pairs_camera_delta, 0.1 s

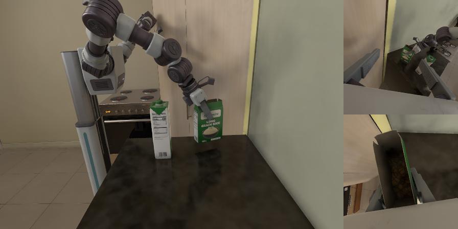R 148 6 774, 52 74 43, 29 32 -90, 47. L -12 -345 1005, 64 51 -57, -75 27 -61, 104. Camera 1331, -6 -93 -35

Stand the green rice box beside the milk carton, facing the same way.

R: position x=-1 y=-2 z=-2 rotation rx=+0.2 ry=+0.2 rz=-0.6 grip=-3 | L: position x=+0 y=+0 z=+0 rotation rx=-0.1 ry=+0.0 rz=-0.1
